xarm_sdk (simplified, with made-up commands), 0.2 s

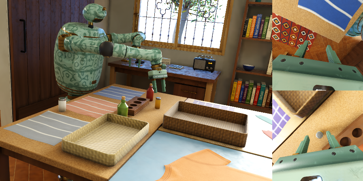R 705 -144 114, 30 -17 -94, -51 -86 0, 56. L 374 218 170, -1 0 -100, -98 -20 1, 60. Base. Camera 1133 -1570 505, -36 89 -26, 91 40 8
right.set_servo_cartesian([705.2, -144.3, 114.1, -179.8, -20.1, -30.4])
right.set_gripper_position(434)
left.set_servo_cartesian([374.2, 218.0, 169.8, 179.5, 0.1, -78.4])
left.set_gripper_position(460)
base.move(0.0, 0.0, 0.0)

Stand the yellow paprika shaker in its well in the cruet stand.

right.set_servo_cartesian([705.5, -144.6, 114.2, -179.8, -20.1, -30.4])
left.set_servo_cartesian([373.3, 224.5, 159.3, 179.5, 0.0, -86.4])
left.set_gripper_position(441)
base.move(0.0, -0.1, 0.0)
